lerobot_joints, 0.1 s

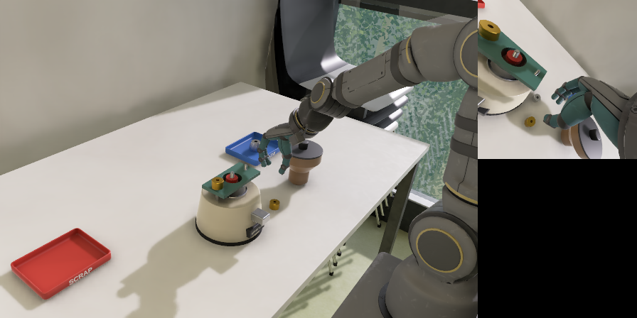R joints 11 -1 -11 129 26 18 -36, 438 -114 853, 0 0 -100, 99 -16 0, 31, tips 12 18 104, 20 62 105, 6 61 105. Torso joints 421. Base. Camera 27 594 1334, 50 -71 -50, -79 -61 6
{"j1.pos": 11.3, "j2.pos": -1.4, "j3.pos": -10.8, "j4.pos": 129.2, "j5.pos": 26.1, "j6.pos": 18.0, "j7.pos": -35.7, "grip.pos": 38, "thumb_x.pos": 12.2, "thumb_y.pos": 17.8, "thumb_z.pos": 104.2, "index_x.pos": 20.3, "index_y.pos": 61.5, "index_z.pos": 105.5, "middle_x.pos": 5.7, "middle_y.pos": 61.2, "middle_z.pos": 105.2, "t1.pos": 421.2, "forward.pos": 0.0, "left.pos": 0.0, "turn_left.pos": 0.0}

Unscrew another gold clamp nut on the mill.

{"j1.pos": 12.6, "j2.pos": -2.2, "j3.pos": -3.0, "j4.pos": 125.4, "j5.pos": -10.8, "j6.pos": 20.5, "j7.pos": 15.2, "grip.pos": 39, "thumb_x.pos": 12.3, "thumb_y.pos": 18.1, "thumb_z.pos": 104.2, "index_x.pos": 20.2, "index_y.pos": 61.2, "index_z.pos": 105.5, "middle_x.pos": 5.7, "middle_y.pos": 61.1, "middle_z.pos": 105.2, "t1.pos": 421.1, "forward.pos": 0.0, "left.pos": 0.0, "turn_left.pos": 0.0}
